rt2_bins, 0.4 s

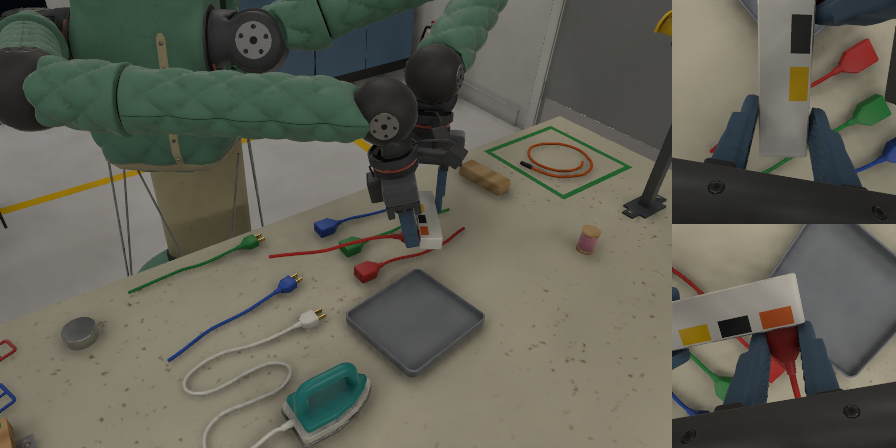R 624 542 929, 1 25 -97, 100 0 1, 23. L 536 572 923, 25 -1 -97, -20 -98 -4, 38. Camera 1285 434 1462, -79 -1 -62, -1 100 0

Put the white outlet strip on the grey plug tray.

0 127 128 128 127 131 129 255 128 129 129 125 127 143 190
